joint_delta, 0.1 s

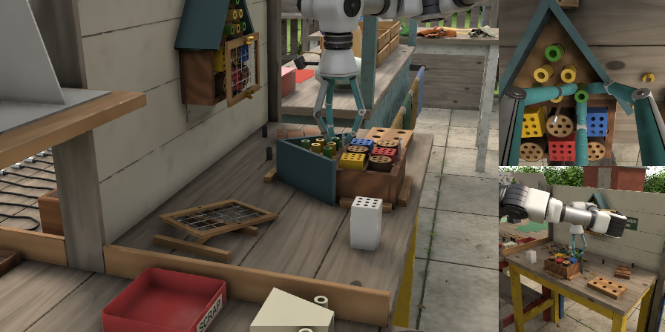R joints 50 70 -52 107 -103 93 -1, 440 -343 940, 0 0 -100, -84 -55 0, 13, tips 0 -14 198, 11 6 199, -11 6 199. Torso joints 421. Base. Camera 738 821 1310, -9 -94 -34, -99 10 -2

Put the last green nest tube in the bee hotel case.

R494499497496495491498487t500513495i486490494m516489493 B500500500
